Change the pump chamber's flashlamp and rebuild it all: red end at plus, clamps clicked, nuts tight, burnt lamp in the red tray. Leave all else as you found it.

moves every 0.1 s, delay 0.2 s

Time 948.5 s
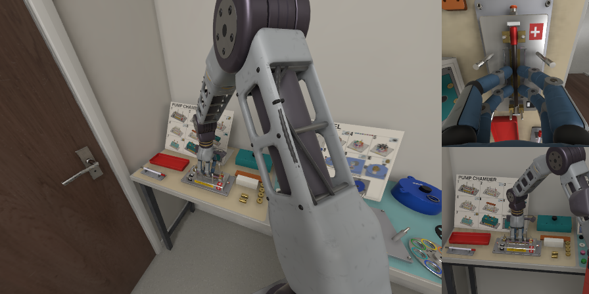C533 R486621384500600500462500407006t518489647i518510648m482511647r482489647e514494320 E482533

Rt500506496i500487494m500490495r500511495
Rt500509495i500482492m500485492r500516492
R500499500t500510496m500485493
R500493500
R500484500
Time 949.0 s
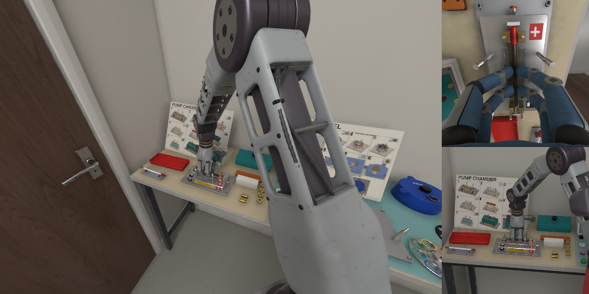C533 R486621384500600500462500407003t518490646i518509646m482509646r482490646e514494320 E482533

R500475500
R500470500t500510495
R497470502
R493475504
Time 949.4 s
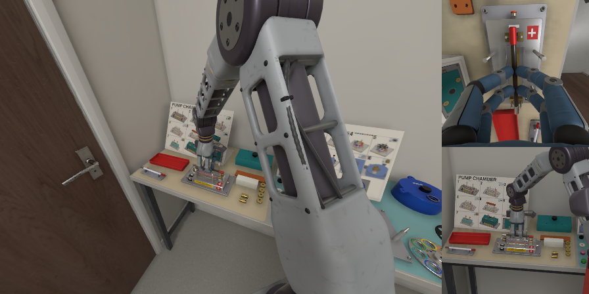C533 R486614384500600500462500407003t518490647i518509646m482509646r482491646e515491317 E482533

R485484509
R475493515500499500500
R463499522
R455500527500499500500
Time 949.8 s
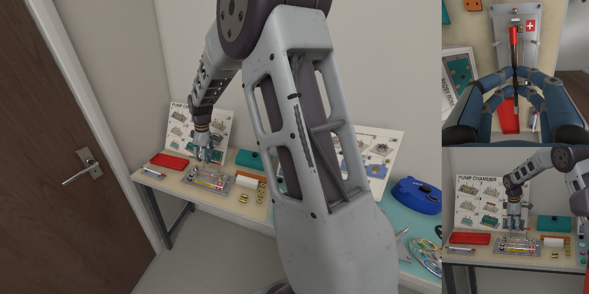C533 R481603387500600500462500407003t518490646i518509646m482509646r482491646e516489314 E482533

R449501530500498500500
R446500531
R444500532500499501500
R445501532500499501500
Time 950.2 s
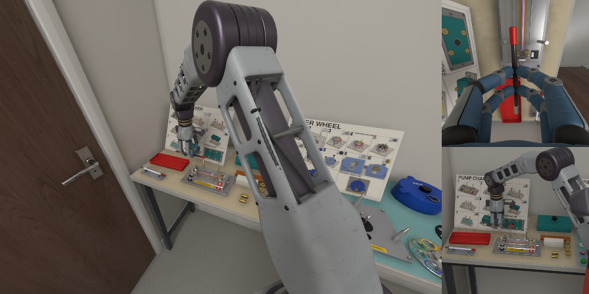C533 R461603399501600500465500406002t518490646i518509646m482509646r482491646e505499323 E482533

R450504530
R456508526501499500500
R467515520
R478522513501499501500
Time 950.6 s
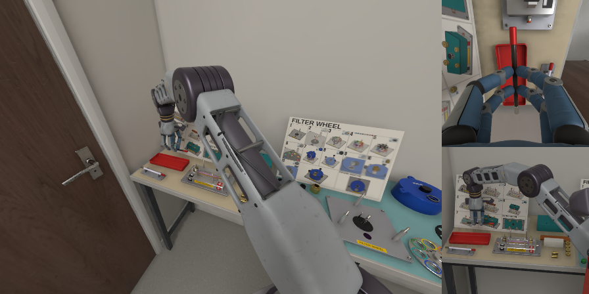C533 R440604410500600499466499406002t518490646i518509646m482509646r482491646e491519334 E482533

R488522508
R494520505
R497516502
R499512501
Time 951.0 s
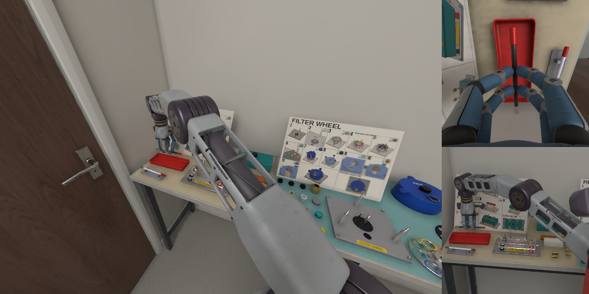C533 R430613417500600500467500406002t518490646i518509646m482509646r482491646e484536340 E482533

R500506500
Ri500485494
hold
hold
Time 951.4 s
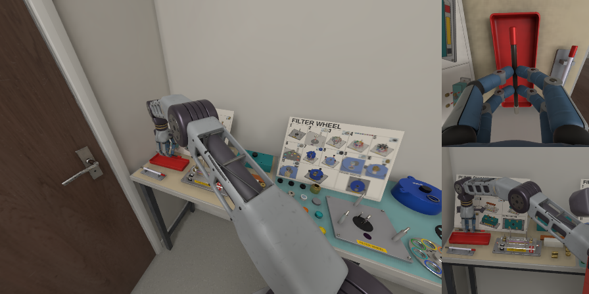C533 R429618417500600500467500406002t518490646i518509646m482509646r482491646e483539341 E482533

R499510500
R499520500
R499524499
R500521500
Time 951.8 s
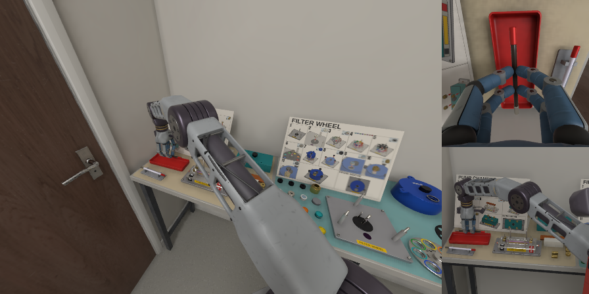C533 R429621417500600500467500406003t518490646i518509647m482509646r482491646e483540341 E482533

R500517500
R500512500t500507497i500488495m500489495r500511495
R500506499t500502499i500496499m500496499r500504499
Rt500499500i500501500m500501500r500499500
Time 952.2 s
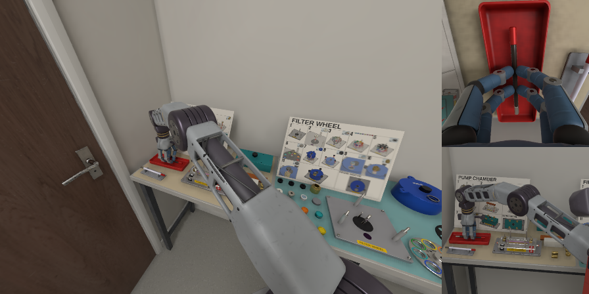C533 R429629417500600500467500406003t518490646i518509647m482509646r482491646e482543342 E482533

hold
Ri500501500
Rt500499500m500501500r500499500
Rt500497500i500503500m500503500r500497500
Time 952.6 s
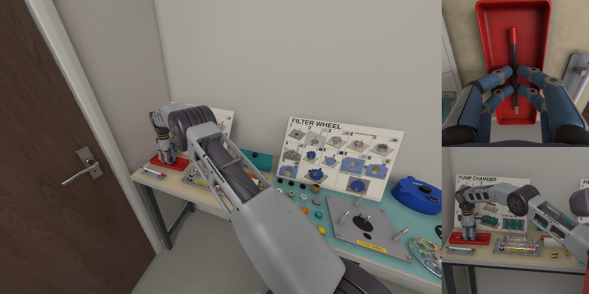C533 R429630417500600500467500406006t518489647i518510647m482511647r482489647e482543342 E482533

Rt500495500i500507499m500505500r500494500
Ri500506499r500496500
Rt500498500r500497500
Ri500501500
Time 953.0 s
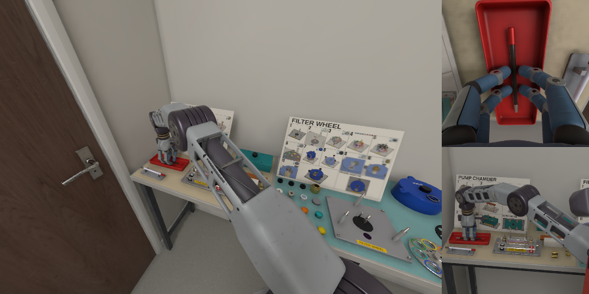C533 R429630417500600500467500406014t518485647i518514647m482514647r482485647e482543342 E482533

hold
hold
R500490500t500499500i500501500m500502500r500499500
R500479500t500498500i500502500r500498500
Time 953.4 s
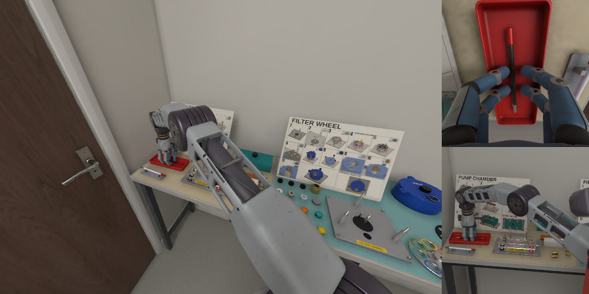C533 R429630417500600500467500406017t518484647i518517647m482516647r482483647e482543342 E482533

R499470499m500502500
R496467496500501500500
R492471488
R487480480499502500500
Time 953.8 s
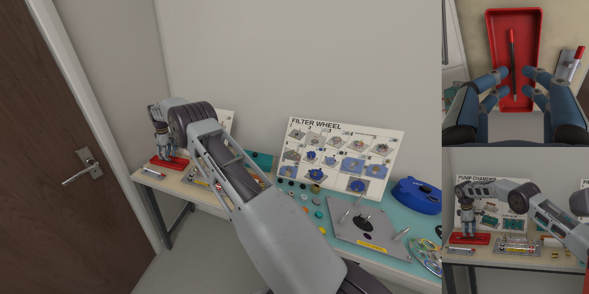C533 R429622417500600500467500406020t518482647i518518647m482518647r482482647e483540341 E482533

R480490471499503500500
R476496466500504500500
R476499466500503500500
R480501471500503500500
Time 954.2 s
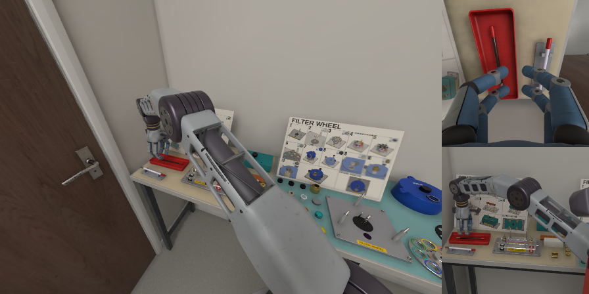C533 R422613406500600500463500407021t518482647i518518647m482518647r482482647e481533336 E482533

R486505480
R491507487500501500500
R496509494
R498508497
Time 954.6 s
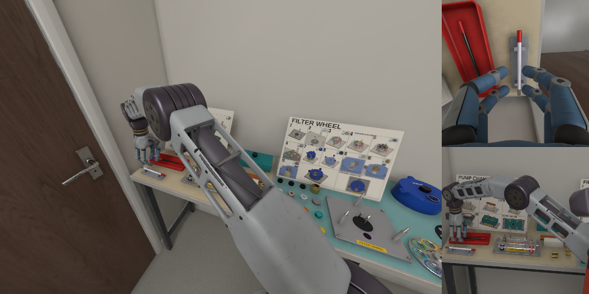C533 R414614396500600500460500408021t518482647i518518647m482518647r482482647e477527329 E482533

R499506499
hold
hold
hold
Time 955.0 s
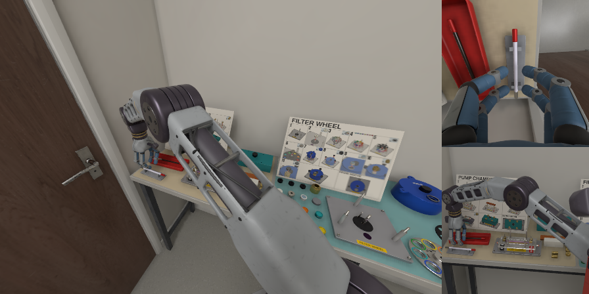C533 R413617394500600500459500409021t518482647i518518647m482518647r482482647e476528328 E482533

R501509500
R501518500
R501522500
R501520500t500502500i500498500m500498500r500502500
R500516500t500505500i500495500m500494500r500506500
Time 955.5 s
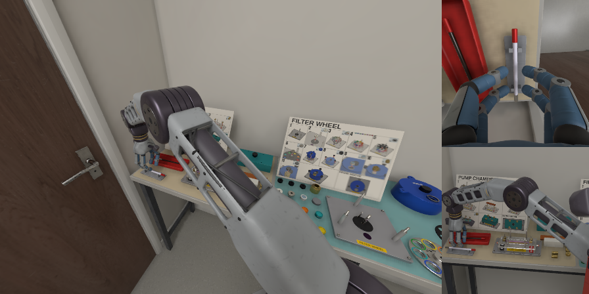C533 R413620394500600500459500409021t518482647i518518647m482518647r482482647e475529329 E482533

R500511500t500505500
Rt500505500i500495500m500494500r500506500
R500501500t500505500i500495500m500494500r500506500
Rt500505500i500495500m500494500r500506500
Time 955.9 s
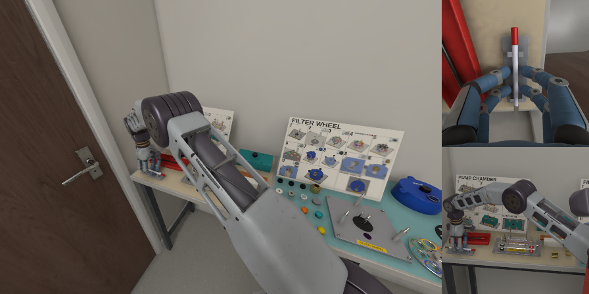C533 R414628394500600500459500409013t518486647i518515647m482514647r482486647e474532330 E482533

Rt500505500i500495500m500499500r500503500
Rt500502499i500496499m500495498r500505498
Rt500505497i500490496m500489495r500511495
R500499500t500509495i500485492m500483492r500516492
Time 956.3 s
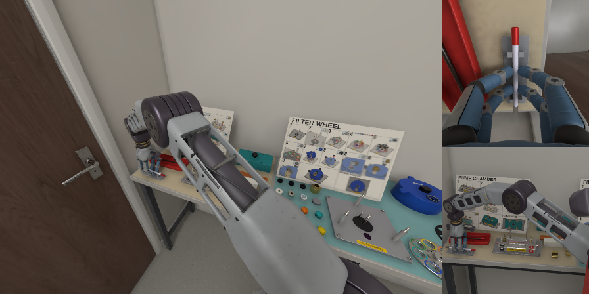C533 R414628394500600500459500409006t518490647i518512647m482511648r482489648e474532330 E482533

R500492500t500510495i500485492m500483492r500516492
R500483500i500486493
R501474500
R503467500r500515493
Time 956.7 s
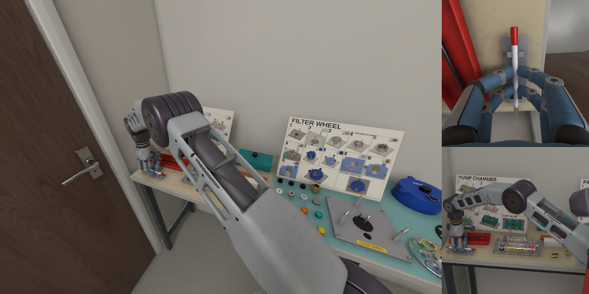C533 R414627394500600500459500409003t518491646i518510646m482510647r482491647e475531329 E482533

R509462499
R517464497
R527470496
R537479495
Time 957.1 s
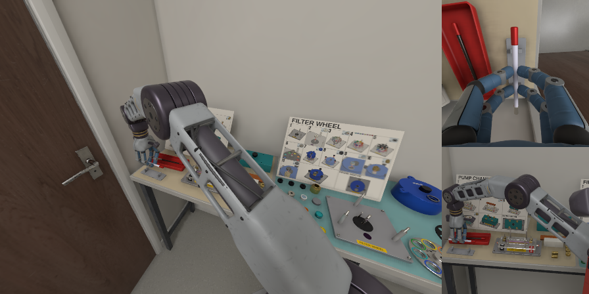C533 R415613394500600500459500409003t518491646i518510646m482510647r482491647e478524327 E482533

R548489494
R554496492499499499500
R558499492
R559500492500499500500
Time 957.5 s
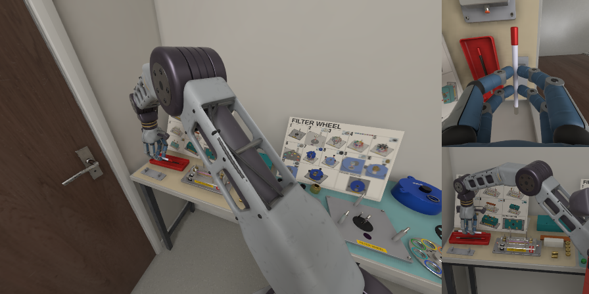C533 R431604392500600500459500409003t518491646i518510646m482510647r482491647e488509323 E482533

R559499491500499500500
R558500491
R556500492500499499500
R552500493
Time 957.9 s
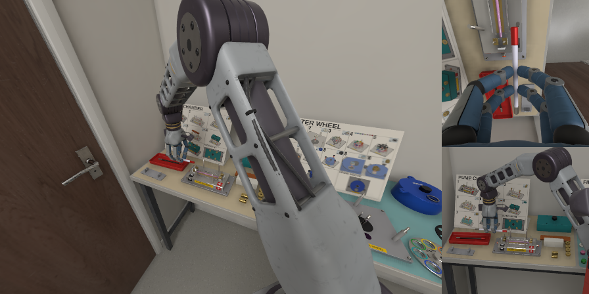C533 R453604389499600500461500408003t518491646i518510646m482510647r482491647e503497318 E482533

R544500494
R534502495
R522509497500499500500
R513516498
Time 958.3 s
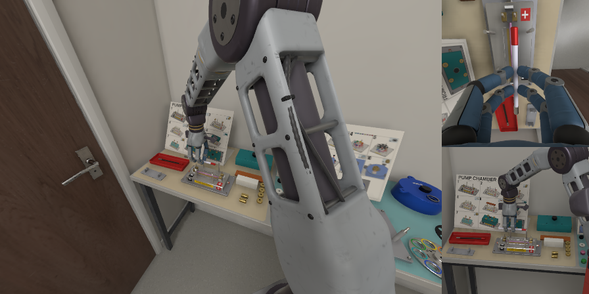C533 R479604385500600500462500408003t518491646i518510646m482510647r482491647e514489313 E482533

R506520499
R502520500500500499500
R500517500
R500512500
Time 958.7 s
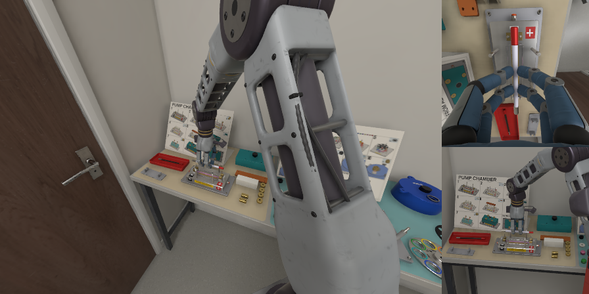C533 R486609384499600500462500407003t518491646i518510646m482510647r482491647e517489315 E482533

R500506500
hold
hold
R500504500
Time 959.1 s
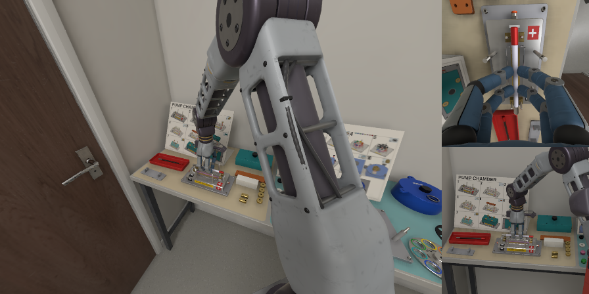C533 R486615384500600500463500407003t518491646i518510646m482510647r482491647e515491317 E482533

R500509500
R500509500500499500500
R500507500
R500506500
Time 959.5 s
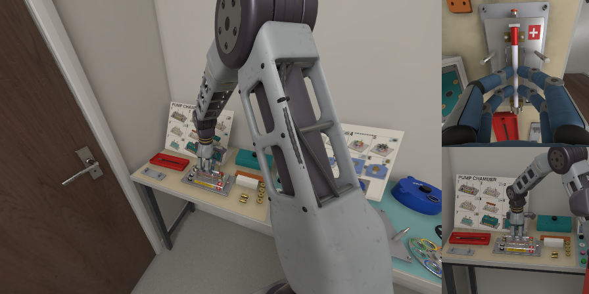C533 R486617384500600500463500407003t518491646i518510646m482510647r482491647e515492318 E482533

R499506500
R499505500
R500505500
hold
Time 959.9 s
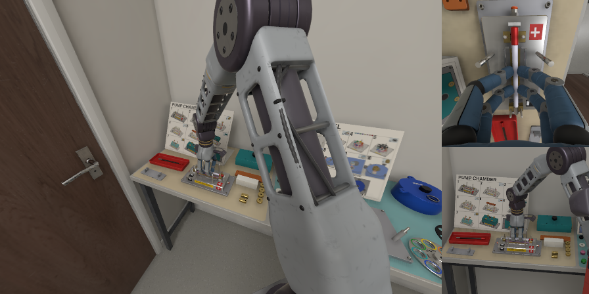C533 R486620384500600500463500407003t518491646i518510646m482510647r482491647e514493319 E482533

hold
R500500500
hold
Rt500507497i500489495m500487494r500511495
Rt500502499i500496498m500496498r500504498
Rt500499500i500501500m500501500r500499500
